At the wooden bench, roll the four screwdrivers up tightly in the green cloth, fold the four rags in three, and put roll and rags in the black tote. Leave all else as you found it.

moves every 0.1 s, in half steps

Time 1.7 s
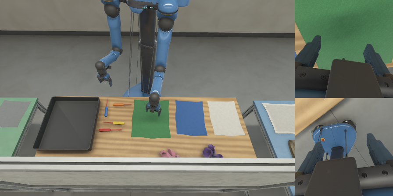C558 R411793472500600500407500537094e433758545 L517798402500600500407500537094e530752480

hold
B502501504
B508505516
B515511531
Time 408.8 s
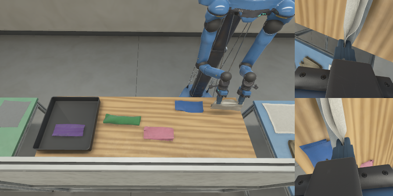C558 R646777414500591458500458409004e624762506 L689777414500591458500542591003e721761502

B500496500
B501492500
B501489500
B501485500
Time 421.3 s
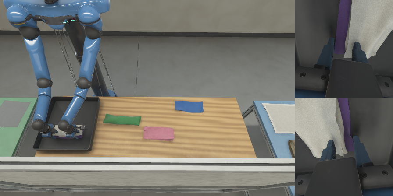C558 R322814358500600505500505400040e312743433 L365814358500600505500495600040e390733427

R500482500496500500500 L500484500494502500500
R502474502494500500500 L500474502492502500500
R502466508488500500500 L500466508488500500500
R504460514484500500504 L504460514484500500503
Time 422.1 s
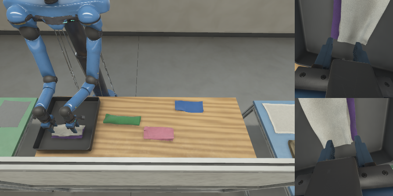C558 R324799367500599484500484401045e310755453 L368799367500599484501516599045e396751450

R517470556488500500500 L517470556488500500500
R517474556490500500500 L517474554490500500500
R517478556492500500500 L517478556492500500500
R517480560492502500500 L519482560492500500500
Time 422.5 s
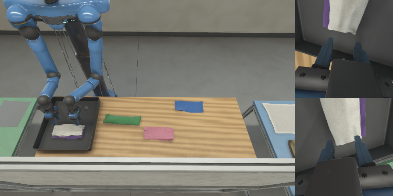C558 R328793379500597476500476403045e310760468 L372793379500597475501525597045e401758465

R517484564492500500500 L519484564492500500500
R519488566492500500500 L519486566492500500500
R513492550494500500500 L515492552494500500500
R508496532 L510498532
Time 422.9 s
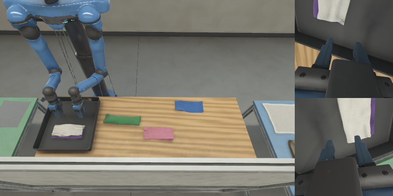C558 R332790392500595470500470405045e307762481 L376790393500595469501531595045e407762479

R504500514500500500500 L504500512
R502502500500500500500
L500500498500500500500
R500500500
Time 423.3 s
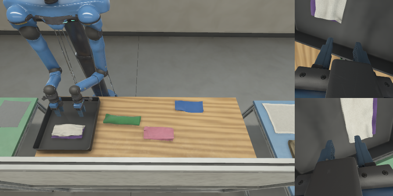C558 R332790394500595469500469405045e307762482 L376790394500595469501531595045e407762481

hold
B500502500
L500500500 B499505500
B499508500
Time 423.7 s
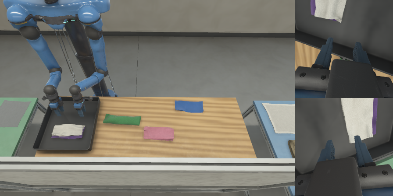C558 R333790394500595469500469405045e308762483 L377790394500595469501531595045e408762481

B499511500
B499515500
B498518500
B498521500
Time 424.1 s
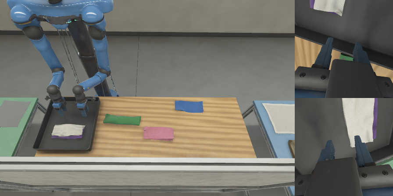C558 R339790395500595470500470405045e314762483 L383790395500595469501531595045e414762481

B498525500
B498528499
B497530499
B497533500
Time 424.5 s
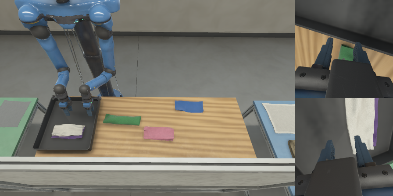C558 R351790396500595470500470405045e326762485 L395790396500595469501531595045e426762482

B497536500
B496539500
B496542500
B496544500
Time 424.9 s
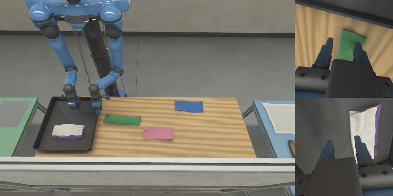C558 R368790398500595470500470405045e343762486 L412790398500595469501531595045e443762484

B496546499
B495548499
B495551500
B495553500
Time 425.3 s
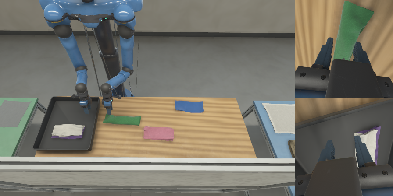C558 R389790400500595470499470405045e364762489 L433790400500595469501531595045e465762486

B495554499
B495555499
B495557500
B495558500
